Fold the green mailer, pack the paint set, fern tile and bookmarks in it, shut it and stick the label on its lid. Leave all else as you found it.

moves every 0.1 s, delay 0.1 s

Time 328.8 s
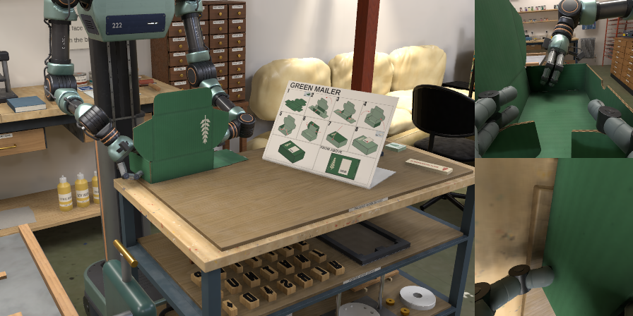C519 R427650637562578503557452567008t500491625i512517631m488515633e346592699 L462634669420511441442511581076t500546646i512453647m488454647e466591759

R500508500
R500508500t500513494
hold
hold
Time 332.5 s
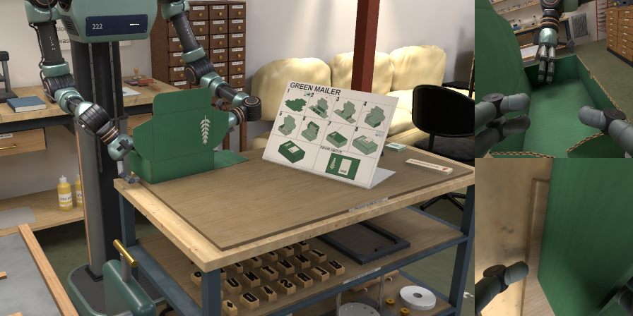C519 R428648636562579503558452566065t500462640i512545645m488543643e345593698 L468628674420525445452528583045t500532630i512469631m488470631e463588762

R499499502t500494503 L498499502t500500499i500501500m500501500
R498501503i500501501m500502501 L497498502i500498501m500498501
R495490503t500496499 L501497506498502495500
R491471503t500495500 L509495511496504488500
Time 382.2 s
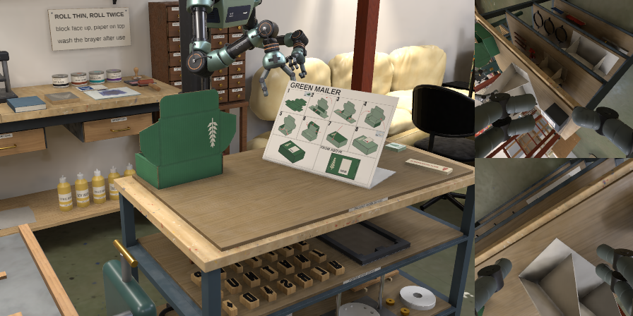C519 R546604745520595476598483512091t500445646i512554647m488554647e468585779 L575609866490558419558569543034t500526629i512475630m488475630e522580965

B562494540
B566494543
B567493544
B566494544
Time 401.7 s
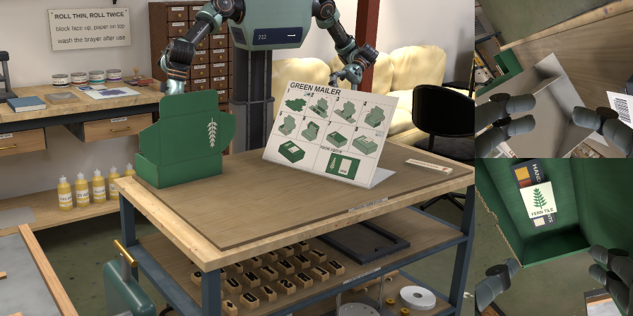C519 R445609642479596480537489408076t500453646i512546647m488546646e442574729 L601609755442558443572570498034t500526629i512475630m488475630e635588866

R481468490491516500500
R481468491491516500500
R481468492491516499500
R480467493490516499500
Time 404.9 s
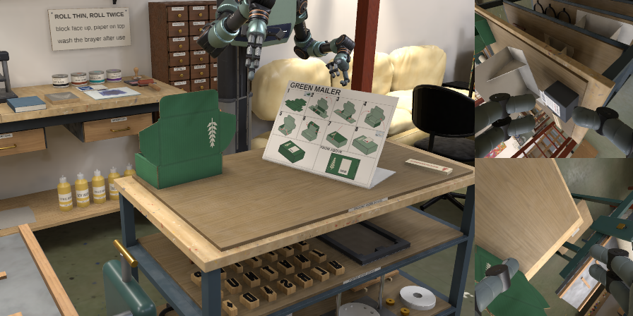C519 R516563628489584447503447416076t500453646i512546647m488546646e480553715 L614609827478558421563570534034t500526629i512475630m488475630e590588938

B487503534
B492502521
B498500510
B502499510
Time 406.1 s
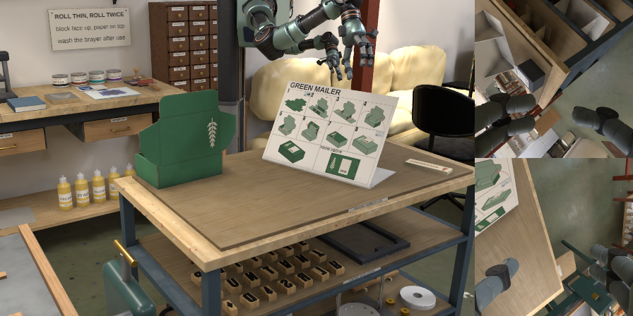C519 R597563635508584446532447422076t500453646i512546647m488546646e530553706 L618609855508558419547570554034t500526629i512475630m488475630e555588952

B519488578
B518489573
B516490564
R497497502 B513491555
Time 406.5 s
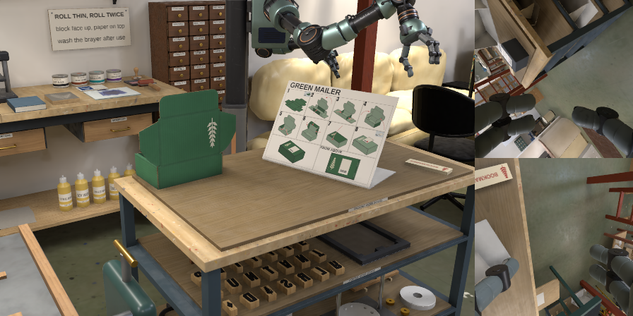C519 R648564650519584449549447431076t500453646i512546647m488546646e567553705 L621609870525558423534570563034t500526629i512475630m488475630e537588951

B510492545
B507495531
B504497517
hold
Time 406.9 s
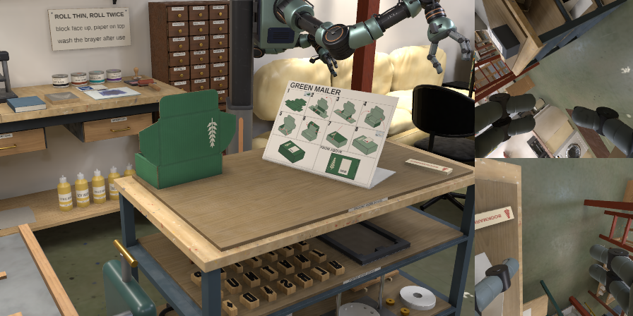C519 R673563662525584452556447437076t500453646i512546647m488546646e589553708 L620609878534558426526570567034t500526629i512475630m488475630e526588948

hold
hold
hold
hold
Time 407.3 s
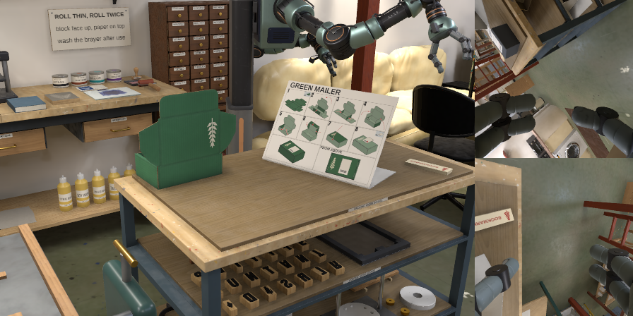C519 R672563663526584452556447437076t500453646i512546647m488546646e590553708 L619609878534558426526570567034t500526629i512475630m488475630e525588948

hold
R498510500503507498500
R497520500506513496500
R497526500507516495500
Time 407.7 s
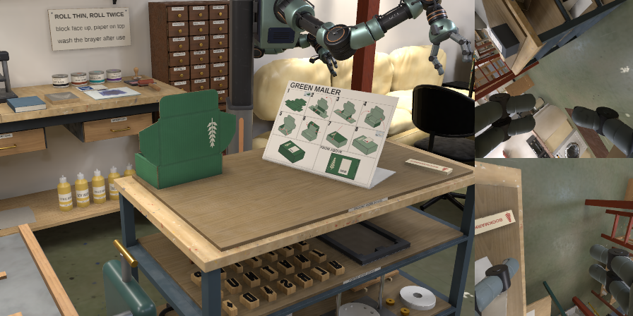C519 R673566663524585453551448432076t500453646i512546647m488546646e590553708 L620609878534558426526570567034t500526629i512475630m488475630e526588947

R498526500507517495500
R498526500508517496500
R498526500508516496500
R498525500507516495500
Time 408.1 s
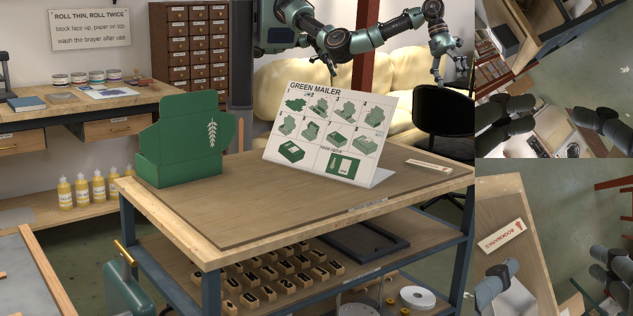C519 R672578662519589457530454417076t500453646i512546647m488546646e591557710 L620609878534558426526570567034t500526629i512475630m488475630e526588947

R497526500507516495500
R497526500507516495500
R497525500507516496500
R498526500508517495500
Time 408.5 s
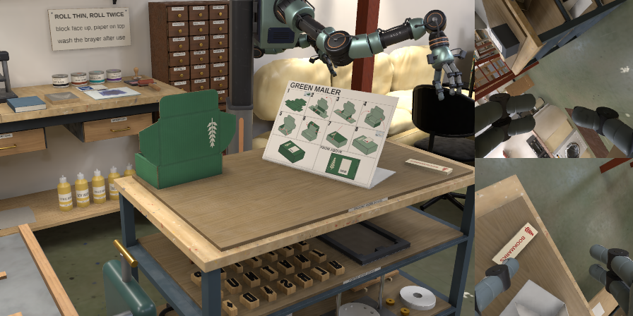C519 R671589662515591463506461408076t500453646i512546647m488546646e591559711 L620609878534558426526570567034t500526629i512475630m488475630e526588948

R498525500508517495500
R498526500507516495500
R498526500507516495500
R497526499507516496500
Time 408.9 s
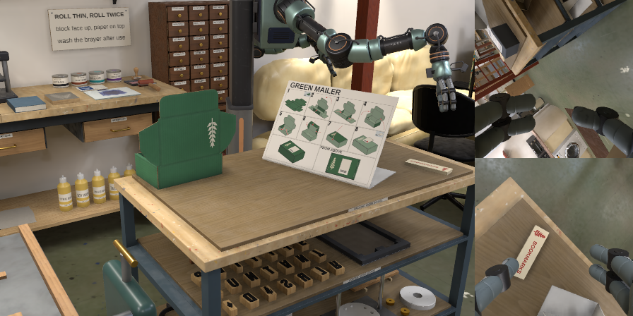C519 R671601662513594470481472406076t500453646i512546647m488546646e592561713 L620609878534558426526570567034t500526629i512475630m488475630e526588947

R497524499507516496500
R498525500507516495500
R498526500508516495500
R497526500508516495500
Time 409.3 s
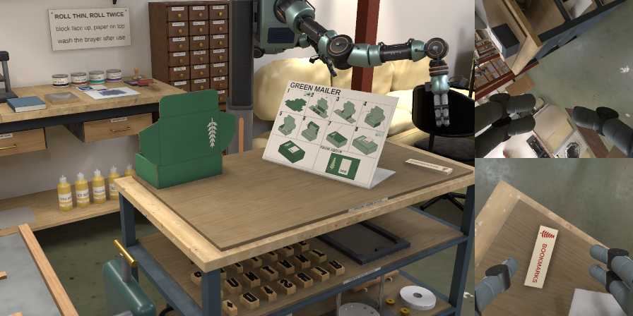C519 R671612662513596477458484411076t500453646i512546647m488546646e594563714 L620609878534558426526570567034t500526629i512475630m488475630e526588947

R497525500507517495500
R497526500507517495500
R498524500507515496500
R498515500504509497500
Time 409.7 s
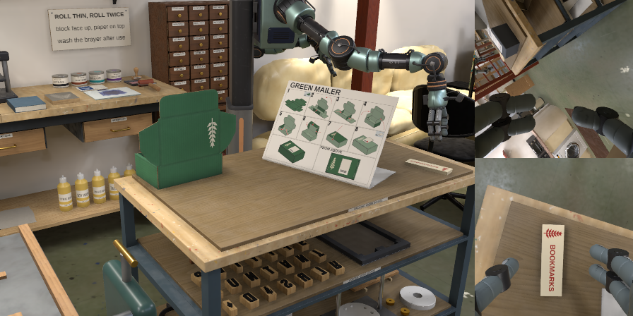C519 R670624661515598485437497422076t500453646i512546647m488546646e596564716 L620609878534558426526570567034t500526629i512475630m488475630e526588948

hold
R498499501500501500500
hold
hold
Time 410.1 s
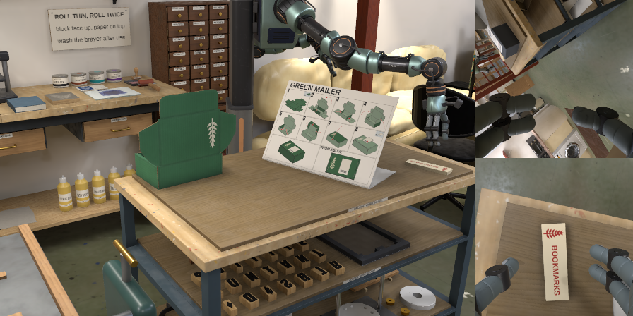C519 R670627661515598486433500426076t500453646i512546647m488546646e597564717 L620609878534558426526570567034t500526629i512475630m488475630e526588948

hold
hold
R494512505
R489526510
R487534511
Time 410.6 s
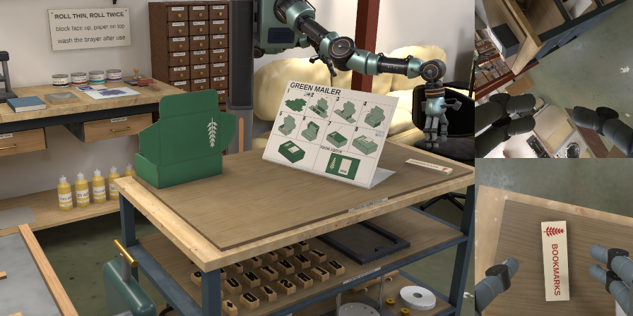C519 R668630663515598486433500426076t500453646i512546647m488546646e596565717 L620609878534558426526570567034t500526629i512475630m488475630e526588948

R489534509
R493536507
R496534504
R498524502
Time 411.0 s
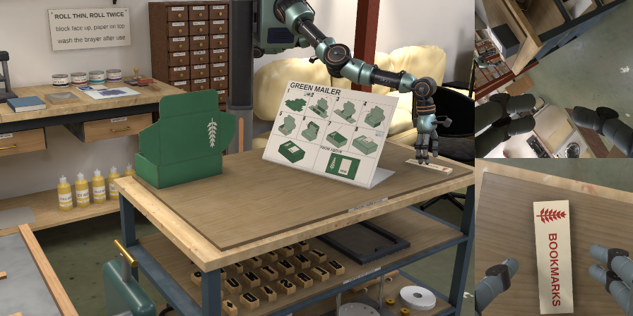C519 R665646666515598486433500426076t500453646i512546647m488546646e592571718 L619609878534558426526570567034t500526629i512475630m488475630e526588947

R499510501
R499502501
hold
hold
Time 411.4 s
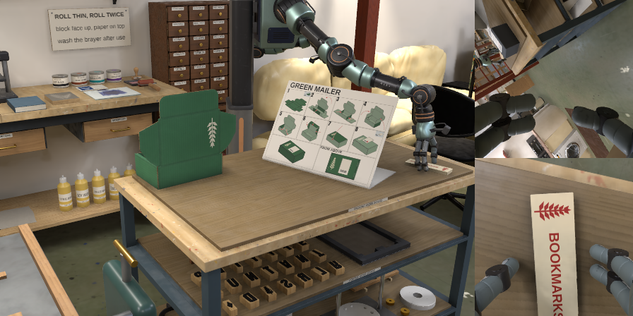C519 R665650666515598486433499426076t500453646i512546647m488547646e595572721 L619609878534558426526570567034t500526629i512475630m488475630e526588947

hold
Rt500504500i500496500m500495501
Rt500512500i500488500m500487501
hold
Rt500511499i500488499m500488500
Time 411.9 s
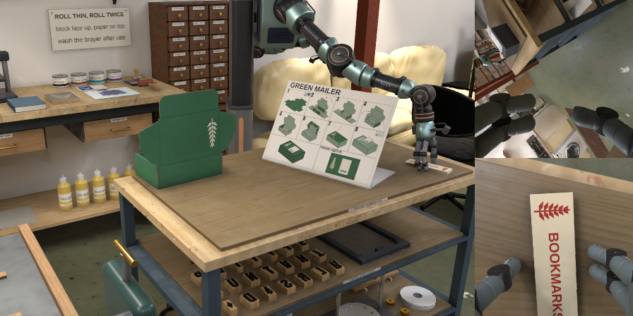C519 R665650666515598485433499426069t500457646i512542647m488545646e595572721 L619609878534558426526570567034t500526629i512475630m488475630e526588947

Rt500512500i500488500m500488500
Rt500512500i500488500m500488500
Rt500505500i500495500m500488500
Rt500499500i500501500m500488500
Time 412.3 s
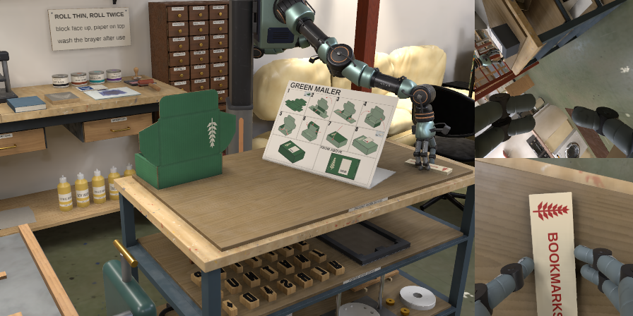C519 R665650666515598485433499426044t500471646i512529647m488535647e595571721 L619609878534558426526570567034t500526629i512475630m488475630e526588947

Rt500504499i500496499m500501500
Rt500510497i500493498m500500499
Rt500514496i500490498m500497499
Rt500513496i500489497m500494499
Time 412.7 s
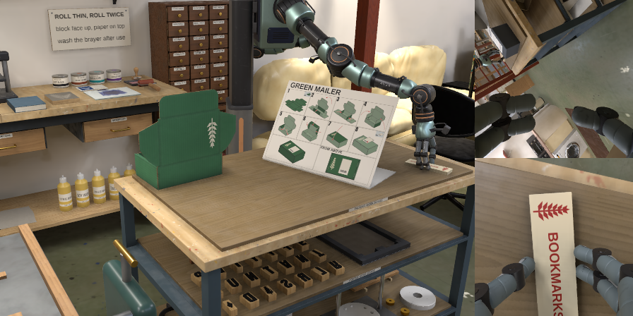C519 R665650666515598486433499426041t500472646i512529647m488531646e595572721 L619609878534558426526570567034t500526629i512475630m488475630e526588947

R498500500t500512497i500488497
R498494500
R499484500
R499465499
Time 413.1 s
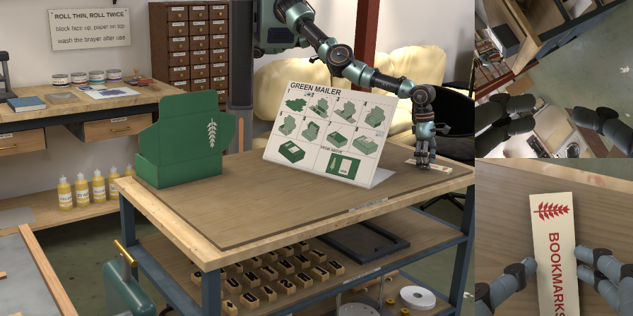C519 R665650666515598486433499426040t500474645i512530647m488531646e595572721 L620609878534558426526570567034t500526629i512475630m488475630e526588947

R498449500m500492499
R497441501t500508498i500492499m500494499
R498444502i500495500m500495499
R499465501t500492503i500504502m500498501
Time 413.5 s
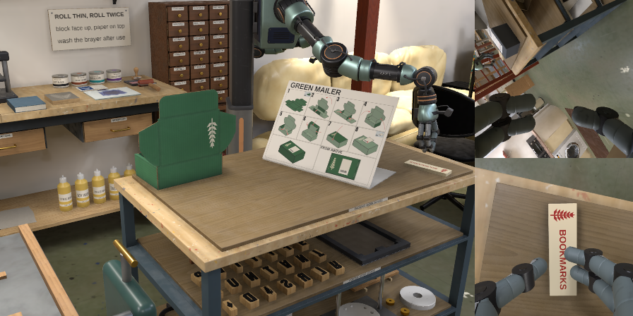C519 R665632666515598486433500426019t500485642i512518644m488524645e587569714 L620609878534558426526570567034t500526629i512475630m488475630e526588948

R500488501i500505502
Rm500500502
hold
hold
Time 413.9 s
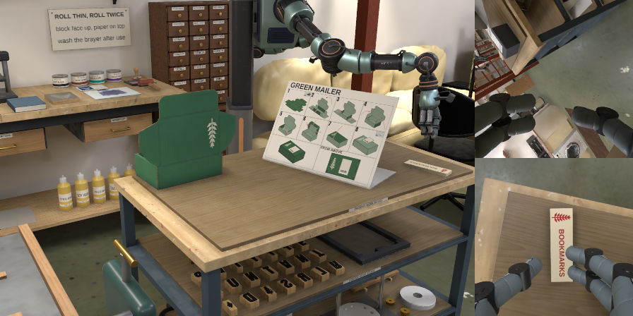C519 R665623666515598486433500426026t500478645i512521646m488522646e586566711 L620609878534558426526570567034t500526629i512475630m488475630e526588947

R497504500t500498500i500502500m500501500
R497509498500501500500t500489500i500511500m500510500
R497513498t500482500i500519500m500518500
R498512498t500482500i500519500m500518500
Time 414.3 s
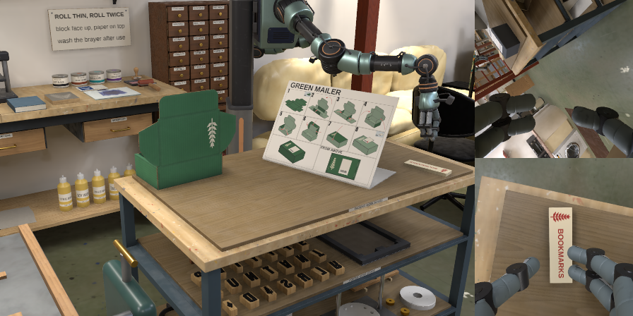C519 R664625665515598486432500426033t500474645i512524646m488525647e586566712 L619609878534558426526570567034t500526629i512475630m488475630e526588947

R497513498500501500500i500512500
R497513498500502499500
R497513498
R497512498499501500500
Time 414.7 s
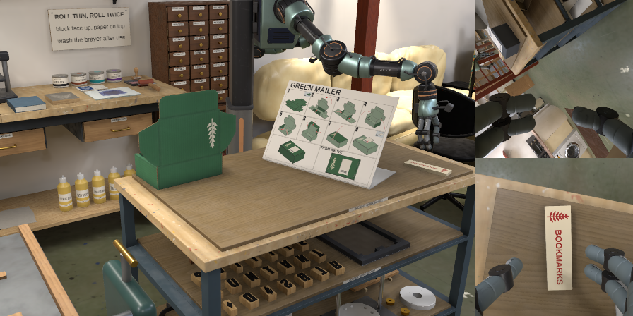C519 R664631664515598486431500427068t500457645i512542647m488542647e587568713 L620609878534558426526570567034t500526629i512475630m488475630e526588947

R497512498
R498513498500501500500
R498513499
R498512499
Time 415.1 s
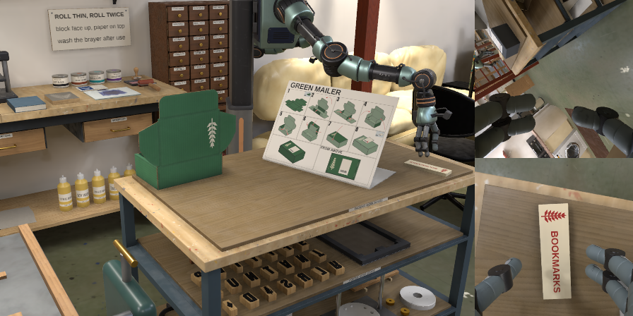C519 R663637663515598486430500428069t500456645i512542646m488542647e589569715 L620609878534558426526570567034t500526629i512475630m488475630e526588947

R498512499
R499513500
R499515501
R499516501
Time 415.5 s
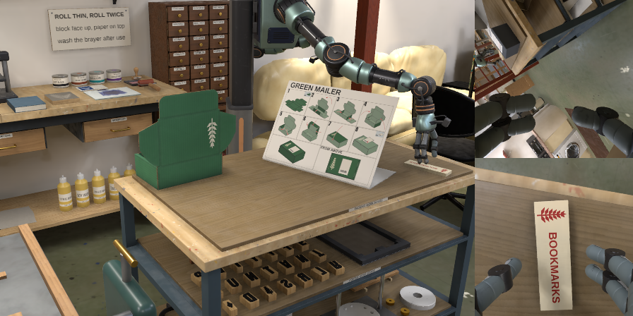C519 R663643663515598486430500429069t500456645i512542646m488542647e592570717 L620609878534558426526570567034t500526629i512475630m488475630e526588947

R499514501
R499510501
R499506501
R499503501
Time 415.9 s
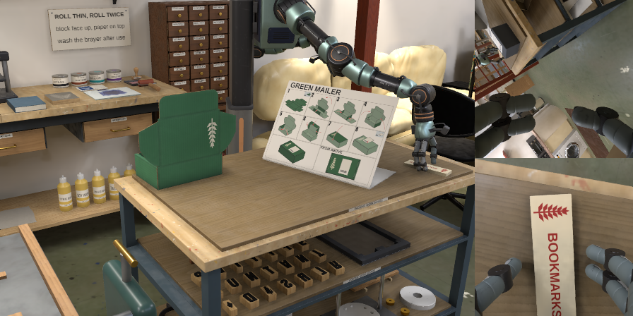C519 R663649663515598486430500429069t500456645i512542646m488542647e595570720 L620609878534558426526570567034t500526629i512475630m488475630e526588947

Rm500501500
hold
hold
R499502501t500506500i500494500m500494500
Rt500512500i500488500m500488500
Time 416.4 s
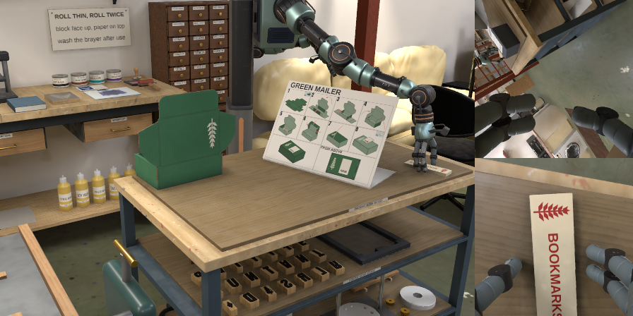C519 R663650663514598485430500429069t500456645i512542646m488543646e597570720 L619609878534558426526570567034t500526629i512475630m488475630e526588947

Rt500512500i500488500m500488500
Rt500512500i500488500m500488501
Rt500511500i500489500m500488501
Rt500505500i500495500m500488500
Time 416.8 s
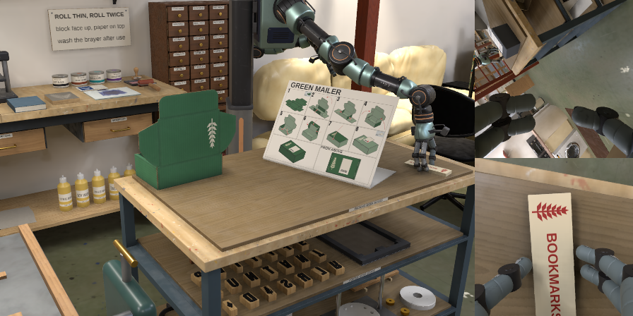C519 R663650662514598485430499429047t500469646i512530647m488536646e597569721 L619609878534558426526570567034t500526629i512475630m488475630e526588947

Rt500499500i500501500m500488500
Rt500506498i500494498m500500499
Rt500513496i500490497m500498499
Rt500518494i500487496m500494498
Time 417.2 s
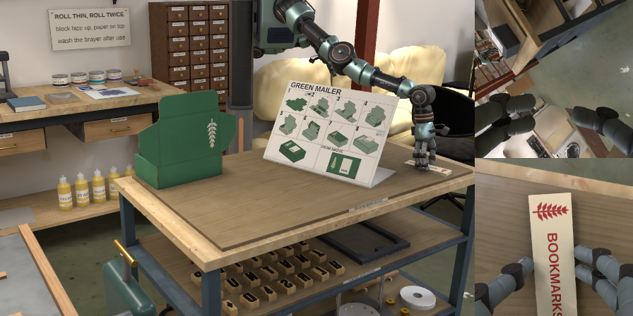C519 R663650662514598485430499429042t500470646i512529647m488530647e597569721 L619609878534558426526570567034t500526629i512475630m488475630e526588947

R499500501t500516495i500487497m500492499
R498493501t500514496i500486497
R498483500i500485497
R498471500m500491498
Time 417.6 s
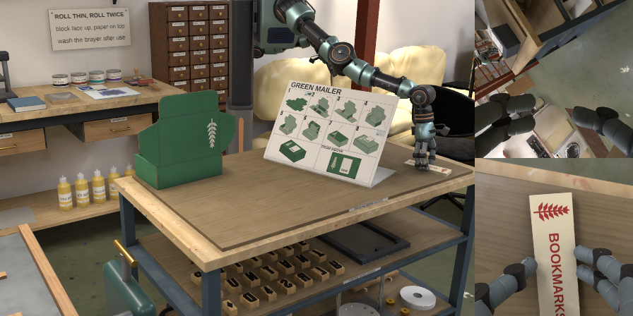C519 R663649663514598485430500429039t500474645i512529647m488531646e596570720 L620609878534558426526570567034t500526629i512475630m488475630e526588947

R498463501t500513497m500489498
R498459502t500511497i500491498m500488497
R499458501i500498500m500484496
R499460501t500510498m500482496
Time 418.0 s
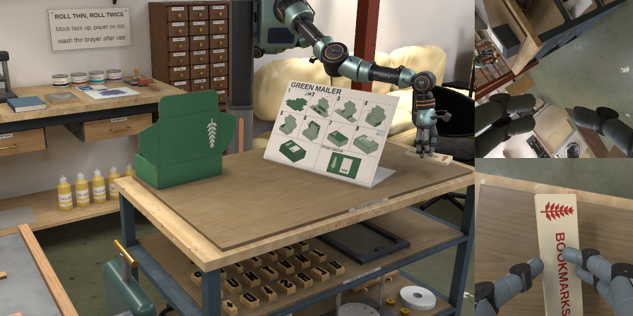C519 R663636663515598485430500429025t500481644i512516644m488531647e588569714 L620609878534558426526570567034t500526629i512475630m488475630e526588948

R499465500t500510497i500500501
R499479501m500482495
R499492501t500509497m500486497
Rt500506498i500502501m500488497
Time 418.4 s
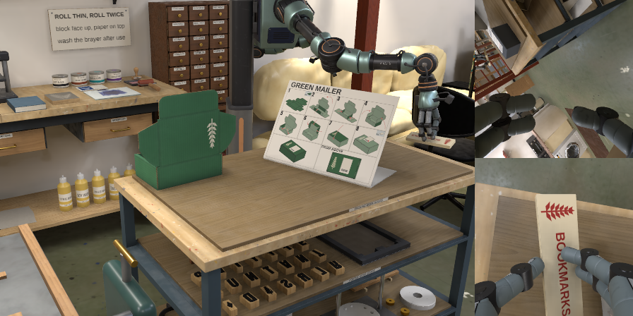C519 R663623663515598486430500429025t500481644i512516645m488531647e585565710 L620609878534558426526570567034t500526629i512475630m488475630e526588947

Rt500505499i500504502m500489498
R500499504t500502500i500505502m500491498
R501501514502500502500t500502500
R502504524503500503500t500501499m500493498
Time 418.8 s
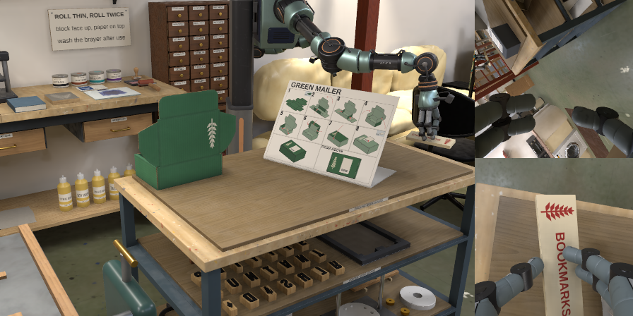C519 R663623663515598486430500429027t500480645i512518646m488531647e585565711 L620609878534558426526570567034t500526629i512475630m488475630e526588947

R504505528504500504500i500500499m500495498
R503506528504500504500t500502499m500495499
R503507527504500504500t500504499i500498499m500494499
R503510526504500504500t500507498i500496499m500491498
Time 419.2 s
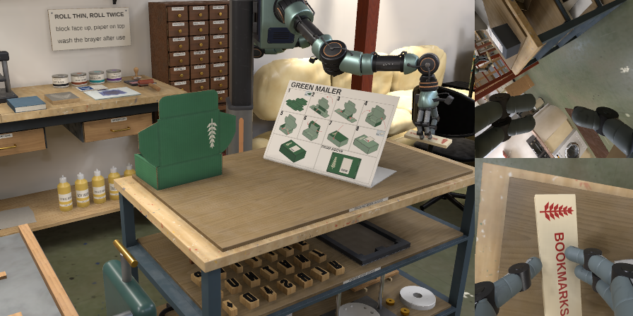C519 R665625673510599491430500429029t500479645i512520646m488530647e587568713 L620609878534558426526570567034t500526629i512475630m488475630e526588947

R503514522503500503500
R502519518503500503500t500504499i500499500m500493499
R500523512i500501501
R500525506t500503500i500502501
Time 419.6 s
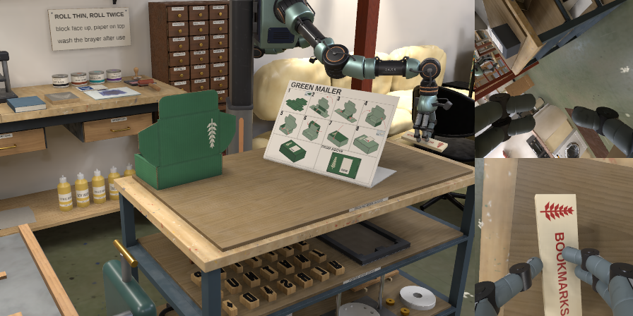C519 R666632683504600496430500429027t500480645i512517645m488530647e591572718 L620609878534558426526570567034t500526629i512475630m488475630e526588947

R498527502t500502500m500494499
R499524502i500502500
R499513501m500495499
hold
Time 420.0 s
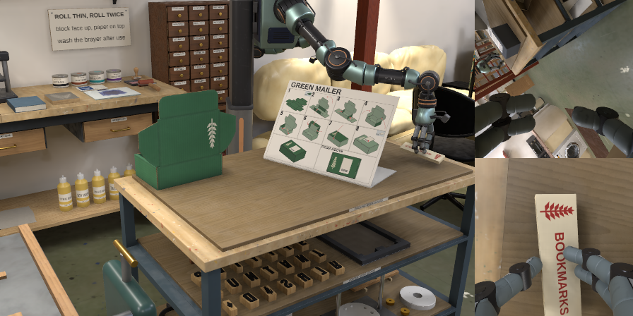C519 R666643684504600496430500429028t500479646i512518646m488530647e593575722 L620609878534558426526570567034t500526629i512475630m488475630e526588948

hold
hold
R498498500
hold
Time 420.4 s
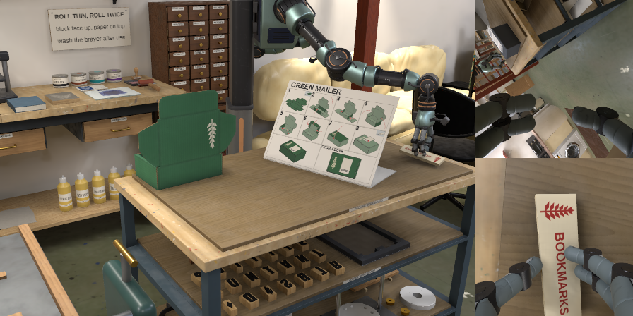C519 R666644684504600496430500429029t500479646i512519646m488530647e594575722 L620609878534558426526570567034t500526629i512475630m488475630e525588948

R498498500
hold
R499498500
R499498500
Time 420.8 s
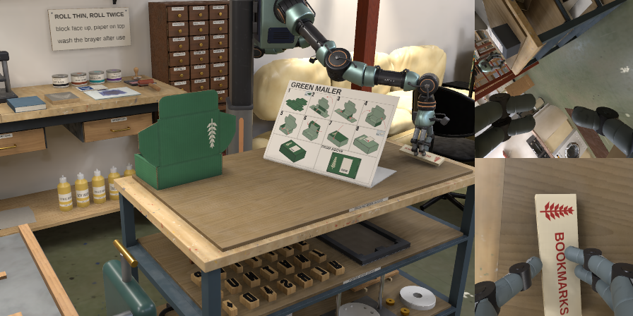C519 R666644684504600496430500429029t500479646i512519646m488530647e593575722 L620609878534558426526570567034t500526629i512475630m488475630e526588948

hold
hold
R499501501
R499504501
R499505501
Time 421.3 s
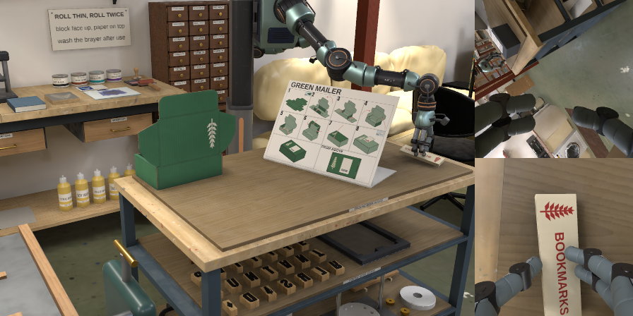C519 R666645684504600496430500429029t500479646i512519646m488530647e593575722 L620609878534558426526570567034t500526629i512475630m488475630e526588948

R499504500
R499504500
R499504501
R499505501t500497500i500503501m500494500
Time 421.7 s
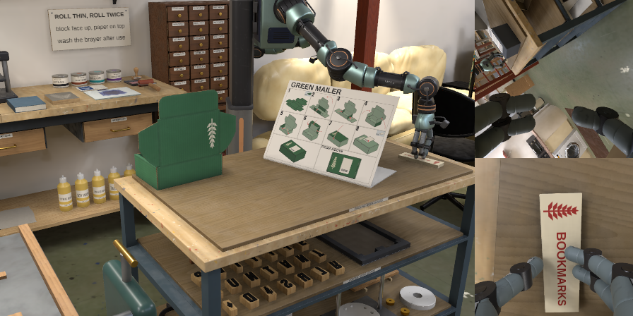C519 R666647684504600496430500429025t500481645i512519646m488527646e594575723 L620609878534558426526570567034t500526629i512475630m488475630e526588948

R499505501
R499499501m500496501
Ri500501500m500496501
hold
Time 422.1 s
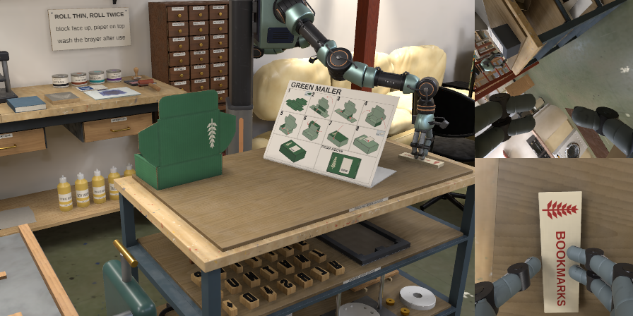C519 R666647684504600496430500429028t500477645i512522647m488523647e595575724 L619609878534558426526570567034t500526629i512475630m488475630e526588947

hold
hold
R499497501t500497500i500503500m500503500
R499494500t500488500i500511500m500513500
Rt500480500i500519500m500522499
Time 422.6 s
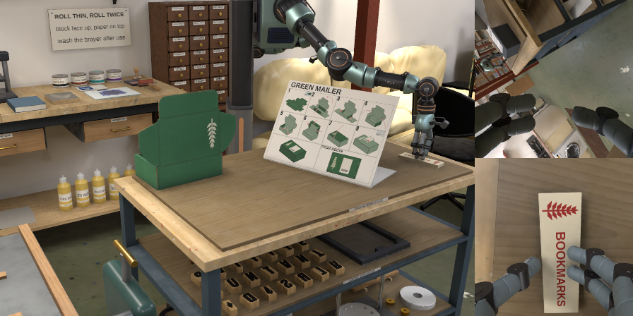C519 R666647684504600496430500429029t500476645i512523647m488522647e595575723 L620609878534558426526570567034t500526629i512475630m488475630e526588947

R498497499500501500500t500481500i500519500m500520500
R497498498t500488500
R497498498500501500500m500505500
R497498498
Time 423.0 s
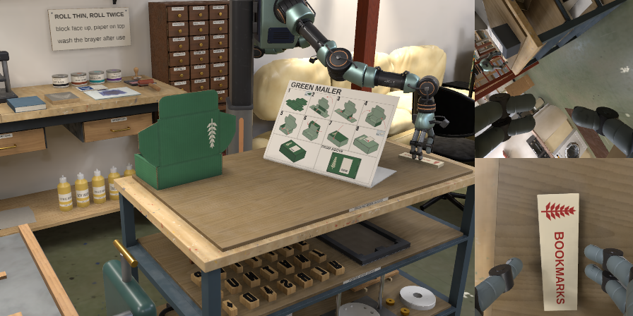C519 R666646683504600496429500429070t500456646i512542647m488543647e594575723 L620609878534558426526570567034t500526629i512475630m488475630e526588948

R497499499500501499500
R498499498
R498499499500501500500
R498498499
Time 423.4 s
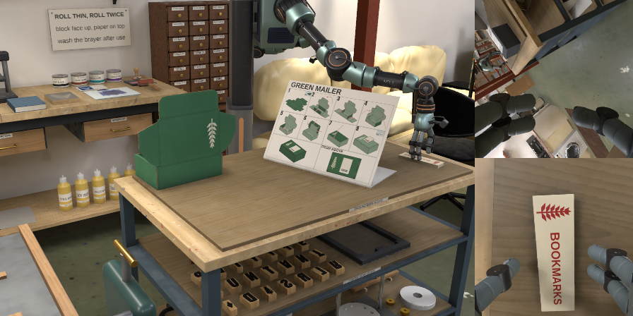C519 R665646682504600496428500430073t500455646i512544647m488544647e593575722 L620609878534558426526570567034t500526629i512475630m488475630e526588948

R498499501
R499503501
R499507501
R499508500
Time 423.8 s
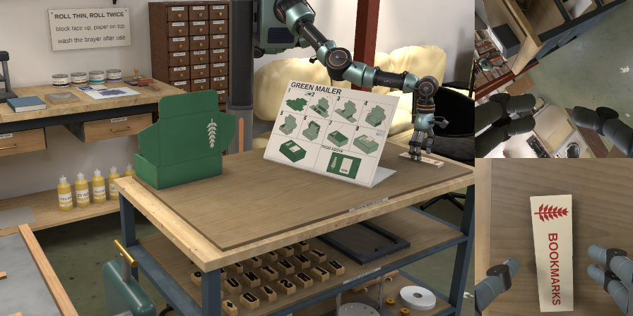C519 R665647682504600496428500431073t500455646i512544647m488544647e594575722 L620609878534558426526570567034t500526629i512475630m488475630e526588947

R499508500
R499507501
R499505501
hold
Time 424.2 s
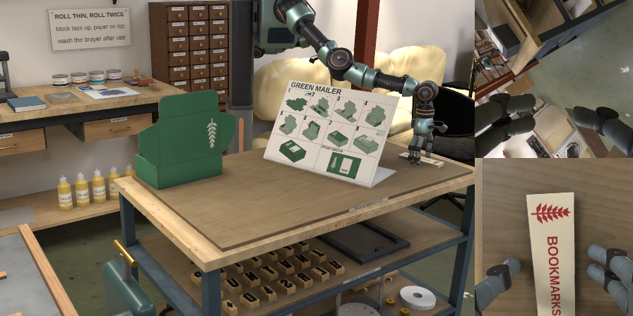C519 R665650682504600496428500431073t500455646i512544647m488545647e595575724 L620609878534558426526570567034t500526629i512475630m488475630e526588947

hold
hold
Rt500504500i500496500m500495500
Rt500512500i500488500m500488500
